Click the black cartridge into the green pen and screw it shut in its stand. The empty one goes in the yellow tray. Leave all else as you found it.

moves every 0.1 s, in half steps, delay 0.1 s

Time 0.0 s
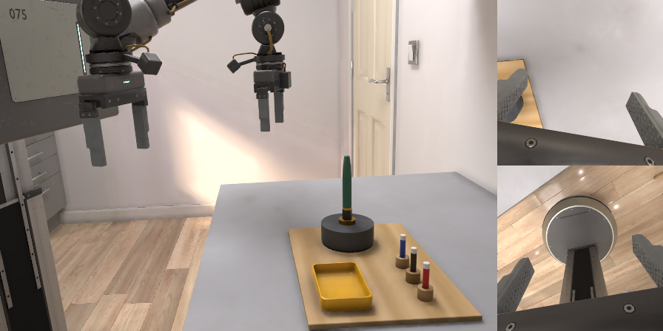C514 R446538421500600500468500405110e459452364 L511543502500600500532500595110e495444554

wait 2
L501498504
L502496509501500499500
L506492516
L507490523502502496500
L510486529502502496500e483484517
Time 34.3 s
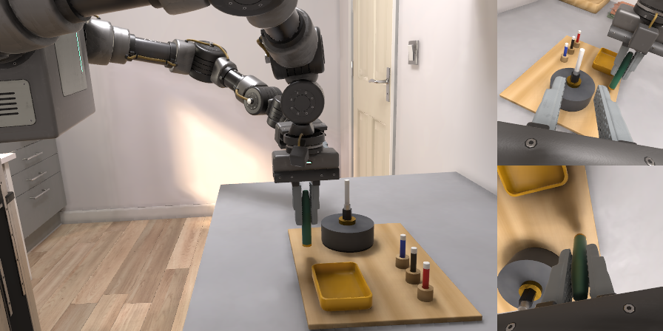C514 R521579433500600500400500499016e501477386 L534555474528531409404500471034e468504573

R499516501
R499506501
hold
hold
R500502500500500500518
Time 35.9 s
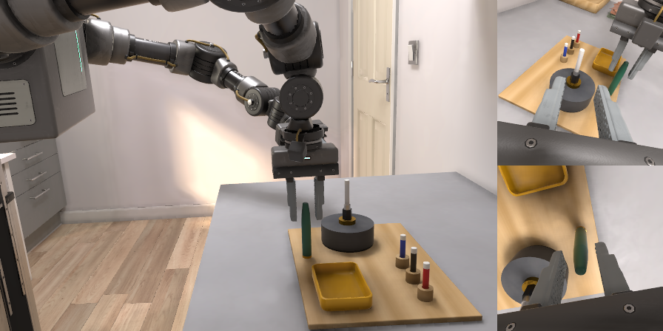C514 R521569433501600500400501500034e499468383 L534557472528531409404500471034e469506569

R523420517500500500494e492444518 L515544447
R552454537e501468552 L517548444
R572486551 L516548446
R580500557 L516546449500500500500
R571504550 L514538456
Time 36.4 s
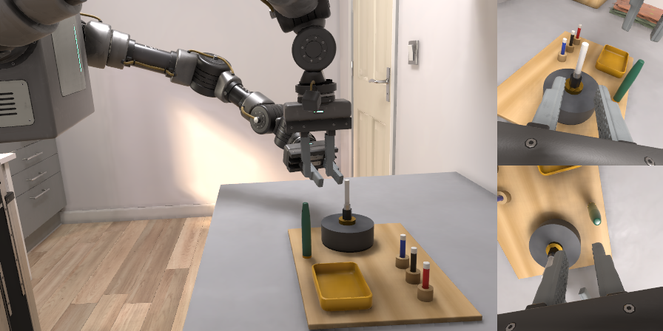C514 R532556440500600500400500500028e500462397 L538568459527531409404500471034e472516553

R553506536 L509528468
R533502522 L504516480
hold
hold
L500500500
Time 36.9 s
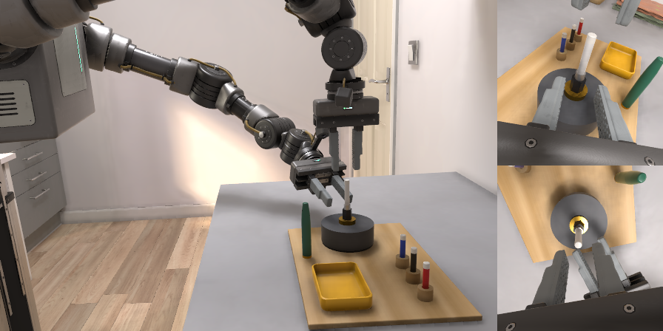C514 R542556447500600500400500500028e500464406 L540574453527531409404500471034e472520546

hold
R500502500 L500500497
R500516500 L504506486
R501530499 L509512471
R503540497 L511516464
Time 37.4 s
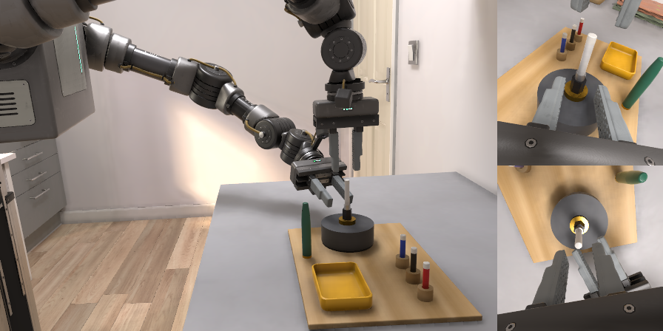C514 R542558447501600500400501500028e501466406 L541574451527531409404500471034e472521542

R504540496501500501500 L510514467
R500536497 L508510476
R500526500 L505506485
L502504490
R500504500
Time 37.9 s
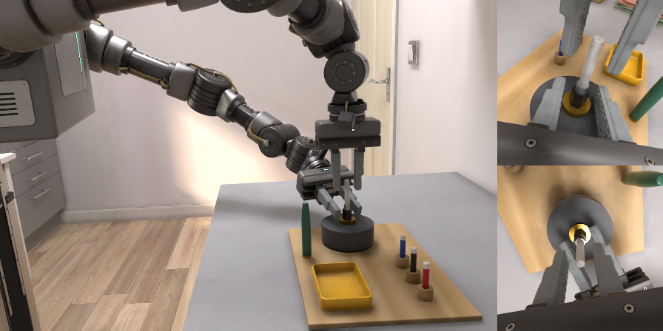C514 R542567447500600500400500500028e501472407 L543577445527531409404500471034e472524534

hold
R499500499500500500472 L500500500501500499467
hold
hold
hold
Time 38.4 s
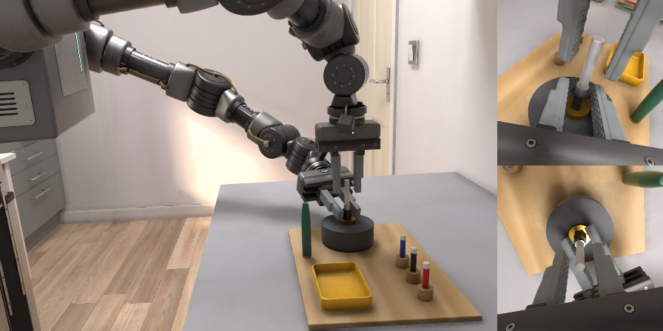C514 R542567446500600500400500500014e501472407 L543577444528531409404500471018e472523534

hold
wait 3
R500492500
R500484500
R500478500 L499500501
R500476500
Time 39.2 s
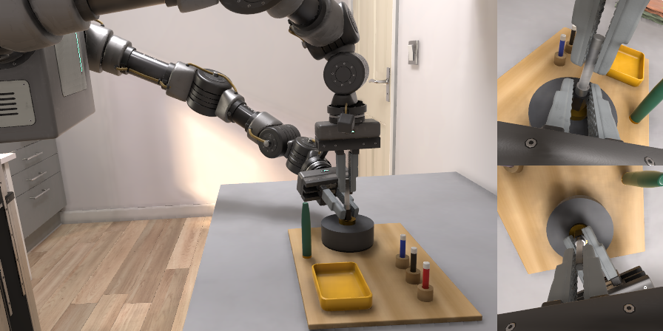C514 R542565446500600500400500500008e501470407 L543577444527531409404500471017e472523534

R500474500
R499470501
R499480501
hold
hold
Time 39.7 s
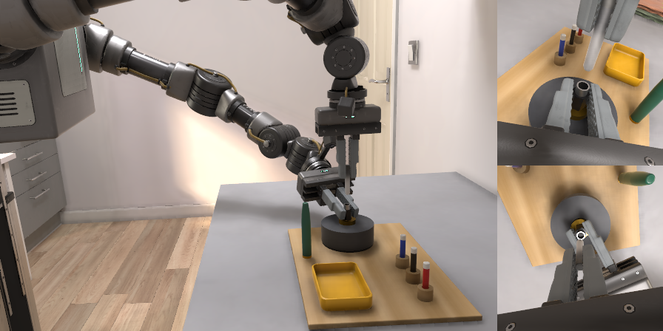C514 R542560446500600500400500500008e501467406 L543577444528531409404500471017e472523534

hold
hold
R499498501
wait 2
R494500481507500499500 L499500501500500500517
R487502458516500500500
R480502432527502500500 L499500501500500500500
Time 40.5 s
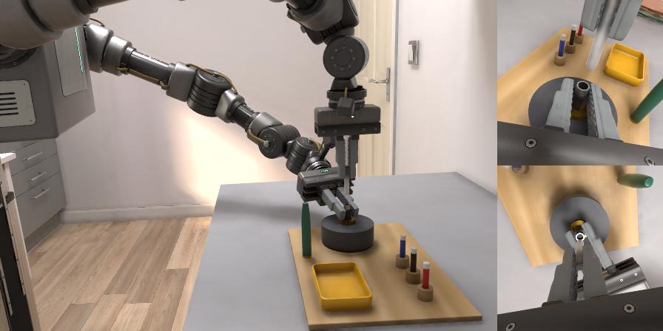C514 R541560443500600505400500499008e501466398 L543577444528531409404500471022e472524534

R475504415533502501500 L499498501
R475504405538500501500 L495490518
R473508403538500501500 L489482536
R474518408541500501500 L486476550
R475532415541500501500 L483468556
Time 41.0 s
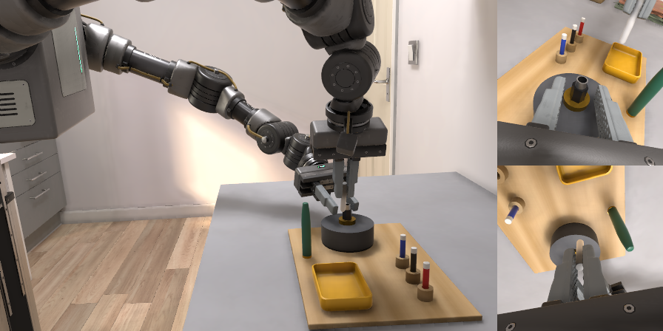C514 R535562420500593536400500500008e491473357 L541574450528531409404500471034e472521543

R479552422538500501500 L481454565
R481566431534500499500 L477440574
R485568449528500499500 L476432578
R488564465521500500500 L477432579
R494554481 L481442565
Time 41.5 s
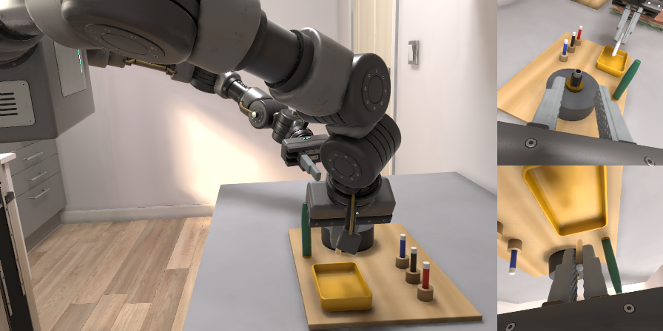C514 R530577405500580560400500500008e479489340 L536560468528531409404501471034e470508567

R498546491504500499500 L484458549
R501528499 L492478524
L497492508
hold
hold
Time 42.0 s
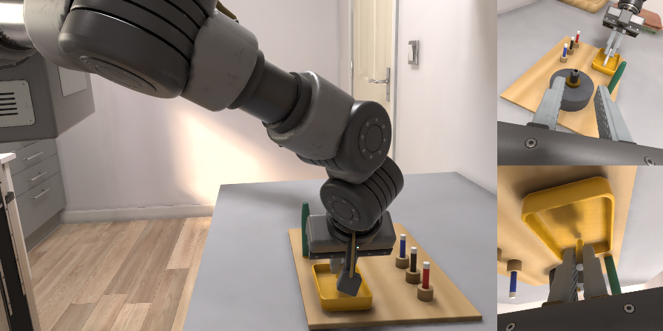C514 R530584403500579562400501500008e479493340 L533554475528531409404500471034e467504574

hold
hold
hold
L501500501
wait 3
R500502500
R500506500500500500518
hold
hold
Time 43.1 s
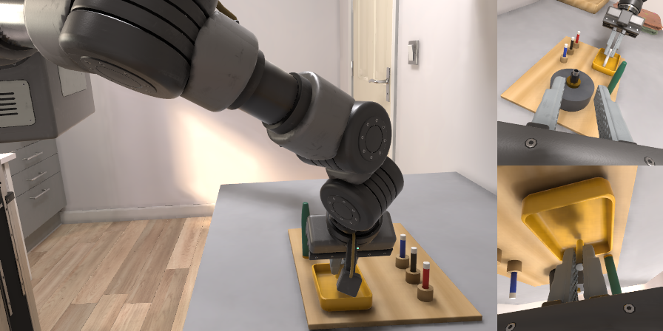C514 R530584404500579562400500500010e480493340 L534554475528531409404500471034e467504574

hold
R501496501499500501500
R508482501490500501500
R520466501479500500500e520458522
R531448502467500499500e535434539
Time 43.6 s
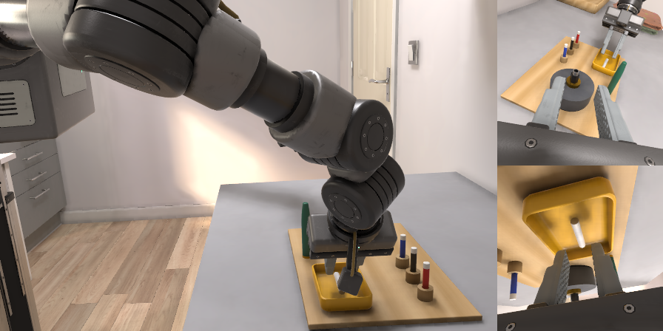C514 R531582404500581558400500500026e482489342 L534554475528531409404500471034e467504574

R542440503457500500500
R561452505452500500500
R577474509449500500500
R591496513449500500500
R593508514455500500500e559516675
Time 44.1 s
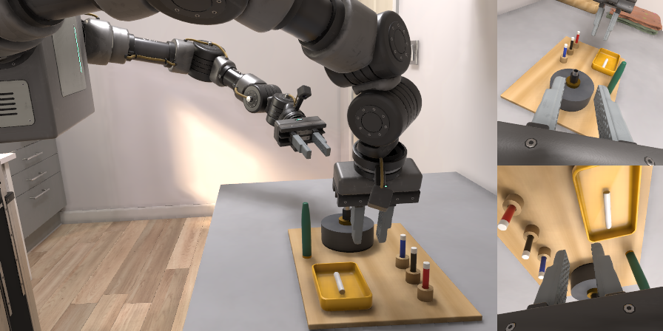C514 R546572405500597524400500500026e496476368 L533554475528531409404500471034e467504574

R576512513463500501500e545536656
R549510510473500500500e524540623 Le500494500
R525504504e507526571
R508500501
R500502497499500499500
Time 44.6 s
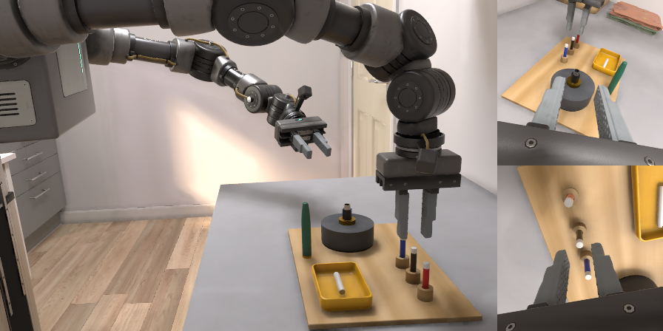C514 R560574407500600501400500500026e502483394 L534554476528531409404500471034e468503573

hold
hold
R499516501
R497532500
R499544499
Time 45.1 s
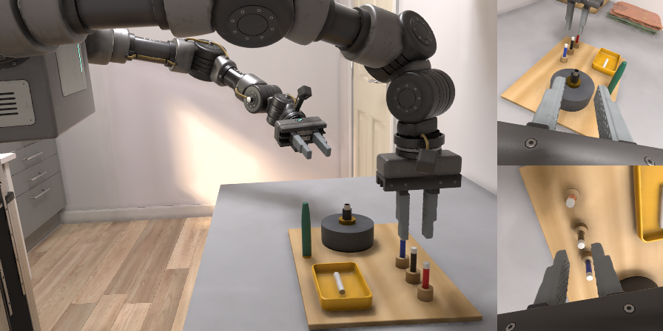C514 R560576407500600500400500500026e502485394 L534554475528531409404500471034e468503573

R500544497
R499540499
R500528500
R500514500
hold
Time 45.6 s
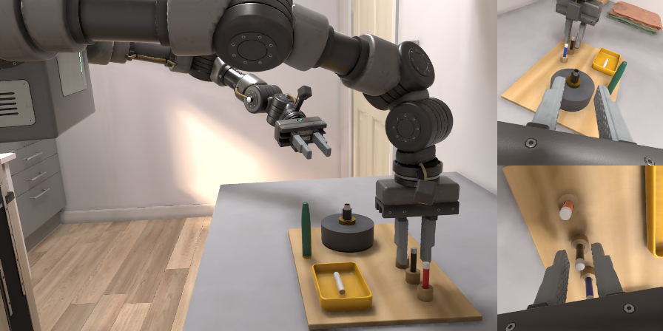C514 R560585406500600500400500500026e502491396 L534554475528531409404500471034e468503573

R499500501
R499500501500500500474
R500500500
hold
hold
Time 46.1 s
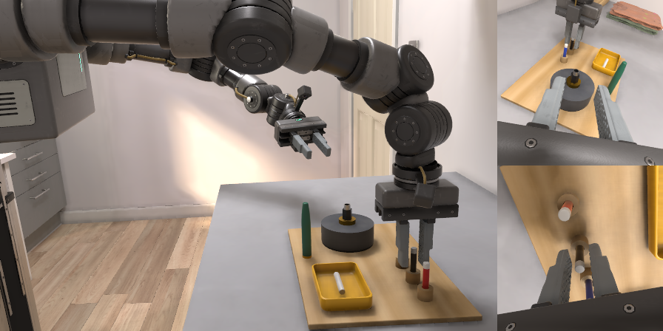C514 R560586406500600500400500500009e502491396 L534554475528531409404500471034e468503573

hold
hold
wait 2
R500478500
R500452500
R500422500
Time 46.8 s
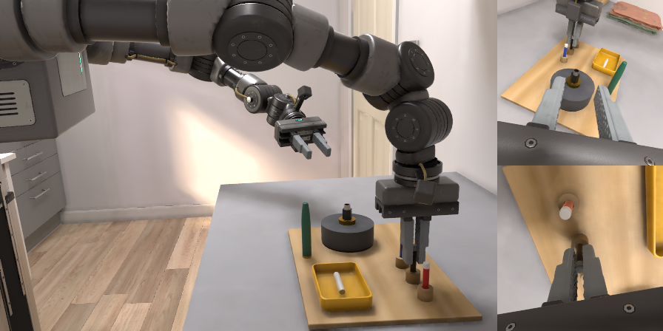C514 R560581407500600500400500500008e502488395 L534554475528531409404500471034e468503573

R496408504
R487408525
R477420550
R466450576499500501500
R459476595
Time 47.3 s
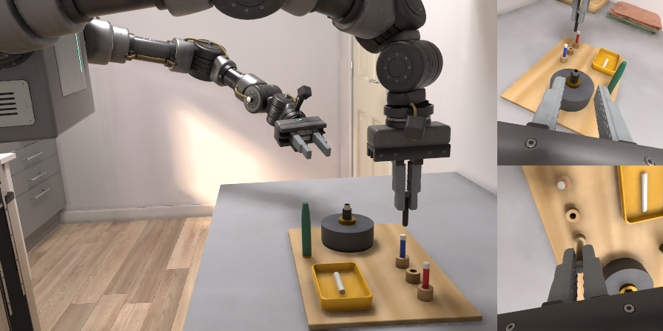C514 R556561415501600500400501500008e501472392 L534554475528531409404500471034e468503573

R453496603
R456498604
R454500602
R456502595
R469516570
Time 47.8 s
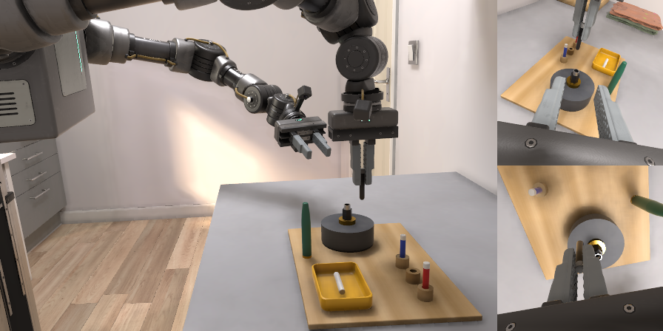C514 R545561441500600500400500500008e502471403 L534554475528531409404500471034e468503573

R482526540
R493522517
R498510504
hold
hold
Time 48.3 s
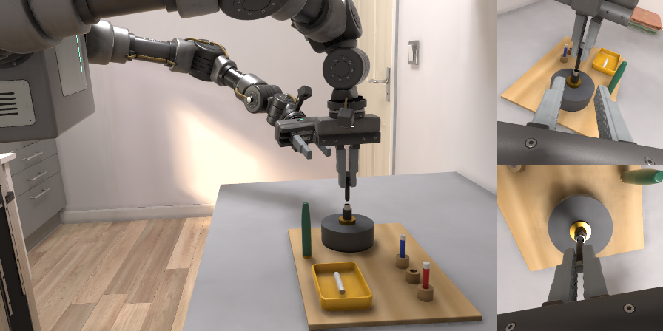C514 R543565447500600500400500500008e502474406 L534554475528531409404500471034e468503573

hold
R499510499
R499518496
R499524496
R500522500
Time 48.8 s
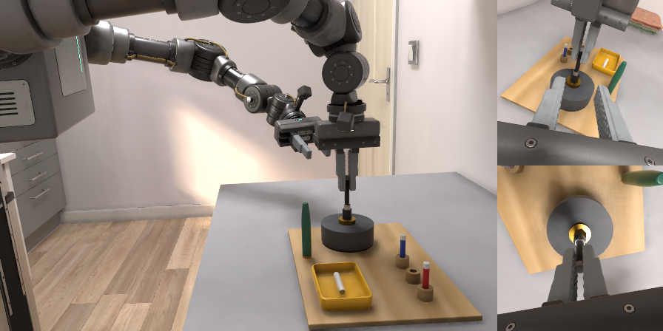C514 R542567446500600500400500500008e502475406 L534554475528531409404500471034e468503573

R499522501
R500522500
R500524500
hold
R500516497
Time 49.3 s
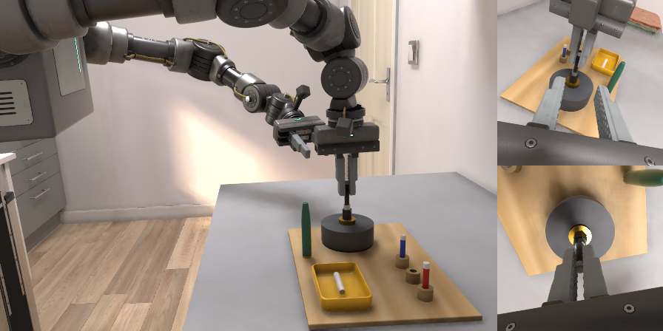C514 R542569447501600500400501500008e502477406 L533554475528531409404501471034e468503573

R500506497
R500498497
R499492499
R500490500
hold
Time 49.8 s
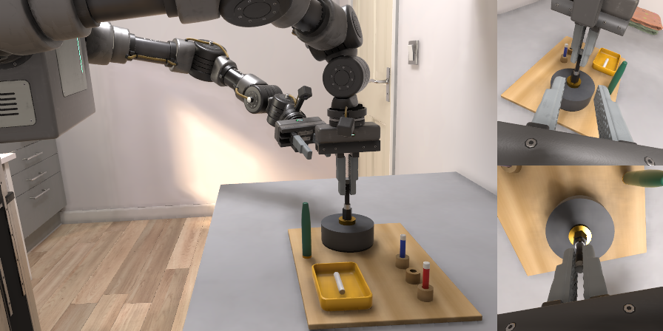C514 R542568447500600500400500500008e502476406 L534554475528531409404500471034e468503573

hold
hold
hold
R499506499
R499510499500500500522
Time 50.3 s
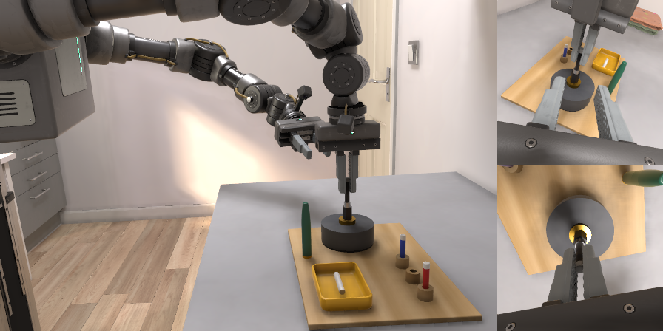C514 R542568447500600500400500500008e502476406 L534554475528531409404500471034e468503573

hold
hold
hold
R500496500
R499478501
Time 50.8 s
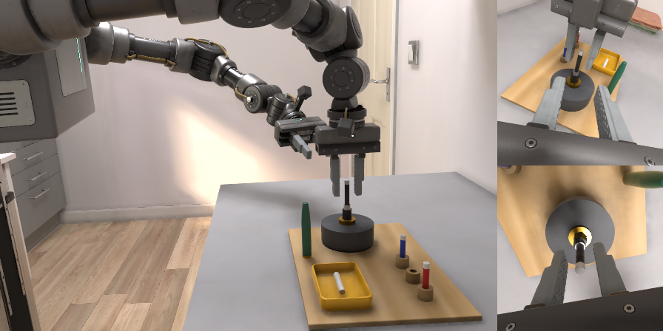C514 R542568446500600500400500500030e502476406 L534554475528531409404500471034e468503573

R497458500
R489438494500492500500
R477434483500482500504
R451458469500464500500
R429492453499452501500
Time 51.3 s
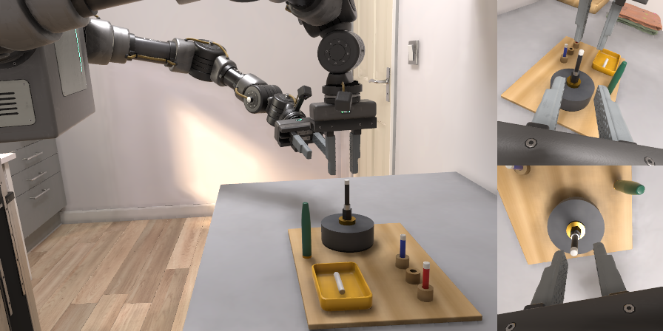C514 R537556443501600500401501487031e501466398 L534554475528531409404500471034e468503573

R422518449500450503500
R429528453501458501500
R445530466500474500500
R460528476499488501500
R481516490
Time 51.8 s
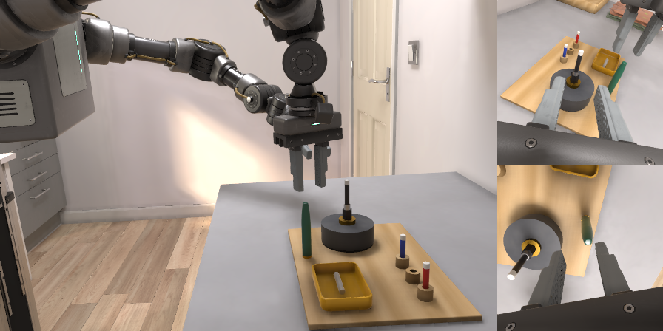C514 R522562433500600500409500458034e499467383 L534554475528531409404500471034e468503573

hold
R500502500
hold
hold
hold
R500524500
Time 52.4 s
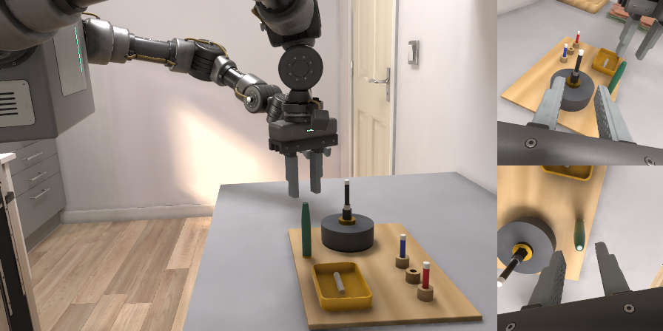C514 R521563433500600500409500458034e499468382 L534554475528531409404500471034e468503573

R500550500
R500574500
R501578501501500499500
R500568500
R500548500
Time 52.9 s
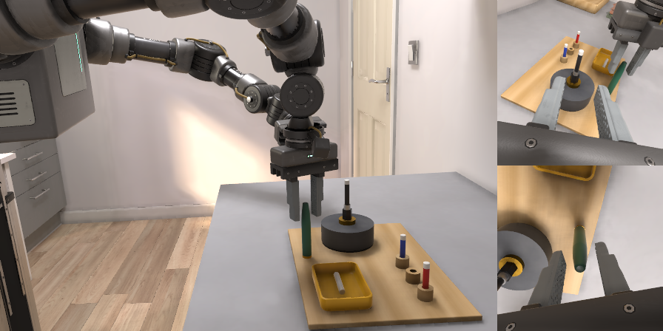C514 R521578433500600500409500458034e501479384 L534554475528531409404500471034e468503573

R500524500
hold
hold
R499498499500500500466
hold
hold
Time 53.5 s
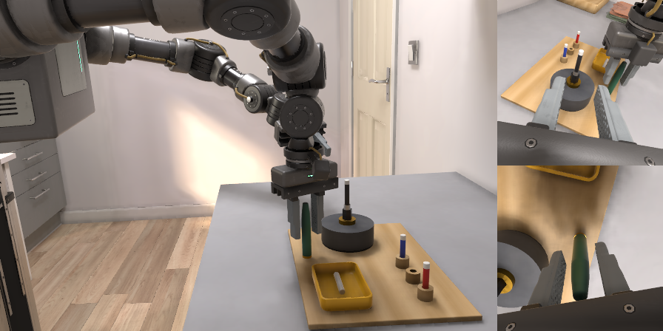C514 R521582433500600500409500458034e501481385 L534554475528531409404500471034e468503573

R500500500
hold
hold
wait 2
R500478500500498500500
R500454500500496500500
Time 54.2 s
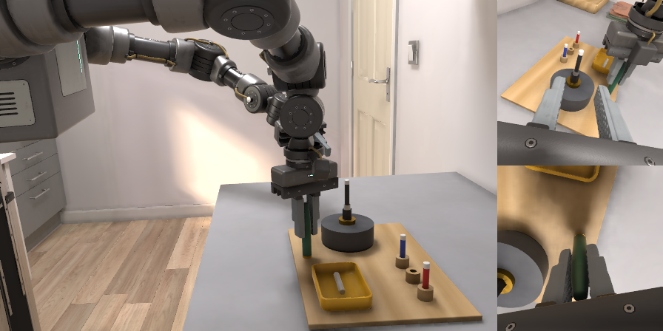C514 R521582433500600500409500458016e501480384 L534554475528531409404500471034e468503573

R500424500500494500500
R497410500500494500500
R499398501500492500500
R501396501499492501500
R514398509499490501500
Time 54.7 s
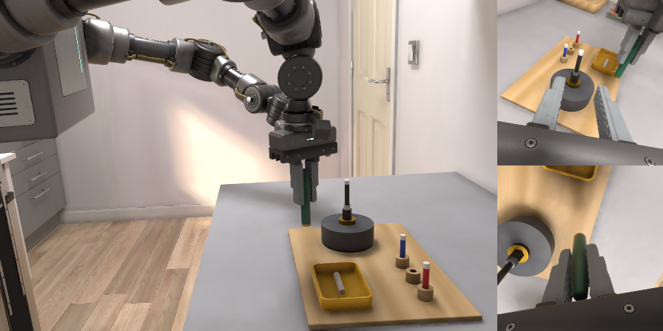C514 R521561433500600500412501452016e498465381 L534554475528531409404500471034e468503573

R529410517499488501500e490438525
R552436534500488500500e498458552
R572462548500486500500e504478577
R582488553500486500500e509498594
R578502551500488500500
